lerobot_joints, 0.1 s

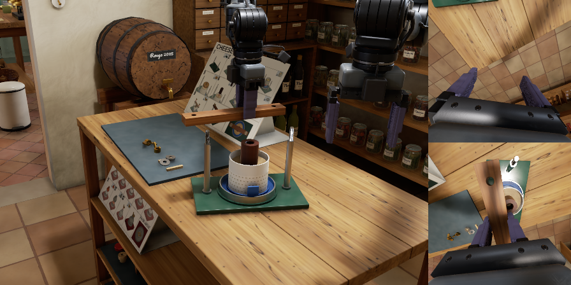R joints -10 6 -39 105 -14 -95 81, 269 -21 1045, -1 -1 -100, 46 89 -1, 35. L joints -7 -1 11 111 3 -104 20, 379 319 1110, 0 0 -100, -57 82 0, 94. Torso joints 758. Base. Camera 1065 595 1399, -68 -61 -40, -67 74 1
{"right_j1.pos": -9.7, "right_j2.pos": 6.3, "right_j3.pos": -39.1, "right_j4.pos": 105.1, "right_j5.pos": -14.3, "right_j6.pos": -94.5, "right_j7.pos": 81.3, "right_grip.pos": 38, "left_j1.pos": -7.1, "left_j2.pos": -0.8, "left_j3.pos": 11.0, "left_j4.pos": 111.5, "left_j5.pos": 3.2, "left_j6.pos": -104.3, "left_j7.pos": 20.4, "left_grip.pos": 100, "t1.pos": 757.6, "forward.pos": 0.0, "left.pos": 0.0, "turn_left.pos": 0.0}

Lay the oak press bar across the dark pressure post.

{"right_j1.pos": -7.0, "right_j2.pos": 5.5, "right_j3.pos": -45.2, "right_j4.pos": 102.7, "right_j5.pos": -9.1, "right_j6.pos": -94.6, "right_j7.pos": 90.6, "right_grip.pos": 28, "left_j1.pos": -7.1, "left_j2.pos": -0.8, "left_j3.pos": 11.1, "left_j4.pos": 111.5, "left_j5.pos": 3.2, "left_j6.pos": -104.3, "left_j7.pos": 20.4, "left_grip.pos": 100, "t1.pos": 757.6, "forward.pos": -0.2, "left.pos": -0.2, "turn_left.pos": 0.0}
